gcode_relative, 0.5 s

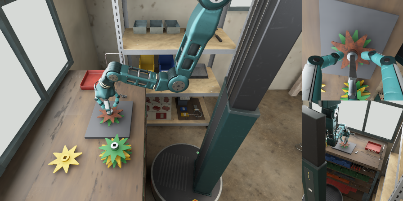R 473 74 901, 0 0 -100, -100 9 0, 48, tips 0 -33 153, 28 16 152, -28 16 152. Base. Camera 118 628 1518, 17 -72 -67, -97 -23 0

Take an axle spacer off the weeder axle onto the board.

G91 G1 X0.0 Y0.1 Z-20.2 A0.1 B-0.2 C0.0 S37.7
M100 (thumb) 0.0 7.1 0.0
M100 (index) -5.5 -3.1 -0.1
M100 (middle) 5.4 -3.1 -0.1
